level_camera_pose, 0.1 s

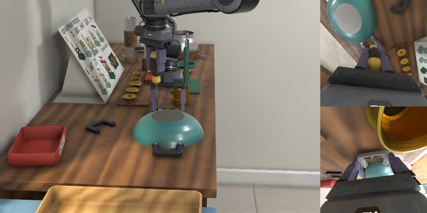R 22 620 1650, -1 87 -50, 100 0 -2, 85. L -16 467 1620, 0 100 0, -72 0 69, 30. Base. Camera 643, 0 35 94, 100 1 0
R506655663499587450600500498085 L496617655500600500428500569030 B500500500

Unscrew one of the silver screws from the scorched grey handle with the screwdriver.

R506655662499587450600501498075 L496618655500600500404500529000
